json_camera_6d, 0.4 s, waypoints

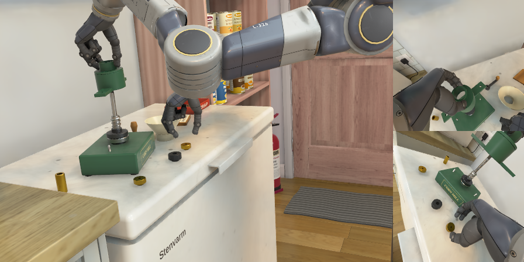R -31 0 1131, 9 96 27, -98 13 -14, 38, tips 15 20 125, 24 73 125, 6 73 125, -10 40 66, -22 39 59. L -214 -166 1018, 21 80 57, 92 3 -38, 33, tips 15 -22 124, 23 -70 125, 6 -72 125, -10 -43 56, -22 -42 51. Base. Camera 1208, -8 -96 -27
{"right": {"position": [-0.031, 0.000, 1.131], "rotation": [0.170, 0.252, -0.953, -0.982, 0.129, -0.141], "gripper": 0.038, "thumb": [0.015, 0.020, 0.125], "index": [0.024, 0.073, 0.125], "middle": [0.006, 0.073, 0.125], "ring": [-0.010, 0.040, 0.066], "little": [-0.022, 0.039, 0.059]}, "left": {"position": [-0.214, -0.166, 1.018], "rotation": [0.318, -0.604, 0.731, 0.925, 0.026, -0.380], "gripper": 0.033, "thumb": [0.015, -0.022, 0.124], "index": [0.023, -0.070, 0.125], "middle": [0.006, -0.072, 0.125], "ring": [-0.010, -0.043, 0.056], "little": [-0.022, -0.042, 0.051]}, "base": [0.000, 0.000, 0.000]}

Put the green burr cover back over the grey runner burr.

{"right": {"position": [-0.031, 0.000, 1.130], "rotation": [0.170, 0.253, -0.952, -0.982, 0.129, -0.141], "gripper": 0.038, "thumb": [0.016, 0.020, 0.125], "index": [0.024, 0.073, 0.125], "middle": [0.006, 0.073, 0.125], "ring": [-0.010, 0.040, 0.065], "little": [-0.021, 0.039, 0.058]}, "left": {"position": [-0.207, -0.083, 1.040], "rotation": [0.314, -0.606, 0.731, 0.926, 0.026, -0.376], "gripper": 0.019, "thumb": [0.017, -0.044, 0.118], "index": [0.023, -0.059, 0.123], "middle": [0.006, -0.061, 0.122], "ring": [-0.010, -0.043, 0.056], "little": [-0.022, -0.042, 0.051]}, "base": [0.000, 0.000, 0.000]}
